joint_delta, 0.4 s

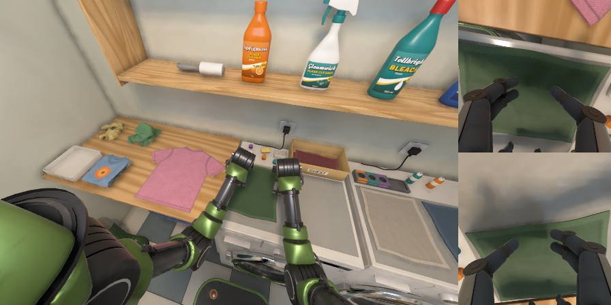R joints -18 17 102 -13 -82 -161, 593 -81 57, -1 0 -100, -100 7 1, 50, tips 0 -34 146, 12 33 147, -12 33 147. L joints -18 17 103 -14 -82 -162, 593 90 57, -1 0 -100, 100 6 -1, 50, tips 0 34 146, 12 -33 147, -12 -33 147. Torso joints 600. Base. Camera 111 27 756, 66 18 -73, 27 -96 0

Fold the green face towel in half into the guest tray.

R501500500501500500501t500500500i500500500m500500500 L499501499499500500501t500500500i500500500m500500500 B499515502
